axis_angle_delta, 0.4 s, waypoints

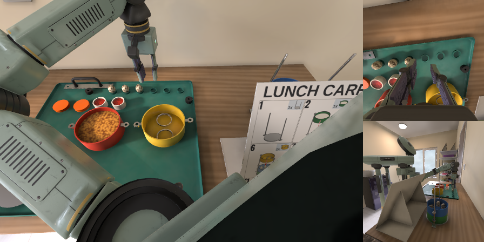R 650 -183 86, 0 -1 -100, -63 -78 1, 33. Base. Head -33 55. Camera 217 -39 437, 48 -31 -82, -54 -84 0

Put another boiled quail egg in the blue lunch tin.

position: 2.3 4.1 -0.7; rotation: 0.20 -0.12 -0.97 1.5
base: 0.0 0.0 0.0
